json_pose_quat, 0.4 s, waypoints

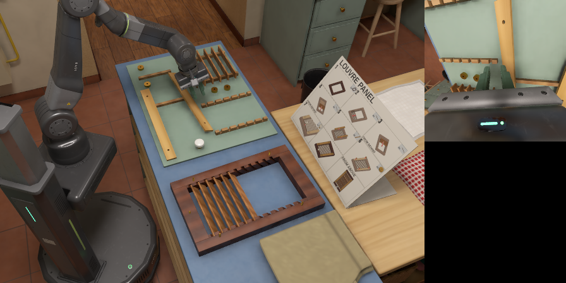R 356 -408 972, 15 -20 -97, -58 77 -24, 22. Base. Camera -695 -747 2001, 62 17 -76, 27 -96 0
{"arm": {"position": [0.356, -0.408, 0.972], "rotation": [0.039, -0.315, 0.941, -0.117], "gripper": 0.022}, "base": [0.000, 0.000, 0.000]}

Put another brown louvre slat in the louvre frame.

{"arm": {"position": [0.489, -0.337, 0.972], "rotation": [0.014, -0.314, 0.948, -0.040]}}
